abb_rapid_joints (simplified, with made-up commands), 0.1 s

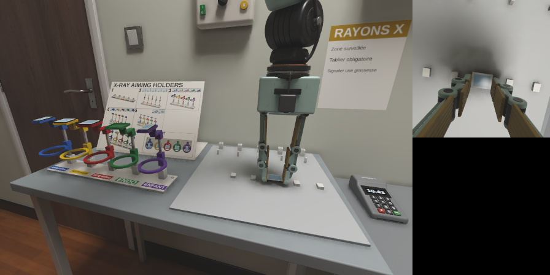R joints 37 48 110 1 22 -40, 616 -433 41, 0 1 -100, 4 -100 -1, 39. Torso joints 170. Camera 135 -400 284, 90 30 -31, 31 -95 -1
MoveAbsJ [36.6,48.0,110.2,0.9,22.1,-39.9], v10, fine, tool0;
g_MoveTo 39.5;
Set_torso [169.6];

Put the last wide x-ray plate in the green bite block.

MoveAbsJ [36.5,47.2,110.3,0.9,22.6,-39.7], v40, fine, tool0;
g_MoveTo 29.9;
